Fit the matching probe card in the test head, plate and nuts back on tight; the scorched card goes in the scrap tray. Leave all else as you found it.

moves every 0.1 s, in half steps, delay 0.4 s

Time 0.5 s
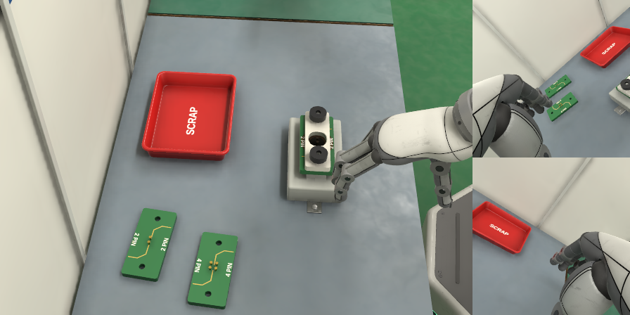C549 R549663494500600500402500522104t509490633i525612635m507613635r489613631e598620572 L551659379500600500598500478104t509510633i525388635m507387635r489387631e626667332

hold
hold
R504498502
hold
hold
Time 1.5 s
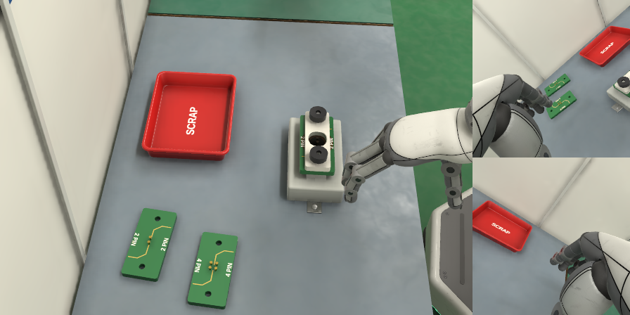C549 R549664494500600500402500522104t509490633i525612635m507613635r489613631e598621572 L550659380500600500598500478104t509510633i525388635m506387635r489387631e626667332

Li501500500r500564464
Lr501550446
Lr502524455
hold
Lr501501493
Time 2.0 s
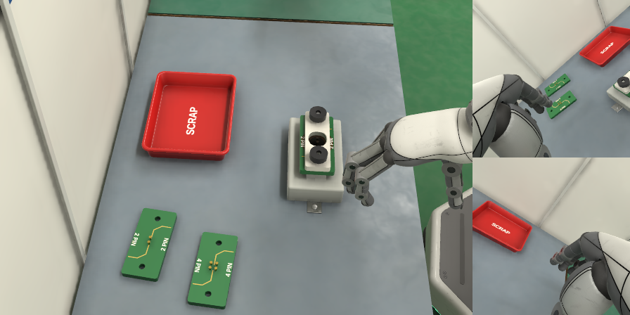C549 R549663494500600500402500522104t509490633i525612635m507613635r489613631e598621572 L550659380500600500598500478104t509510633i525388635m506387635r488419628e626667332

Lt500497501i500501501m500501500r500499495
R509498513 L497502514t501494501i500505501m500504500
R519498531 L489510530500498500500t501491501i500508501m500508500
R533498555 L477518555500496500500t502490500i500509500m500510500
R545498576 L466522577500494500500t502491499m500510500
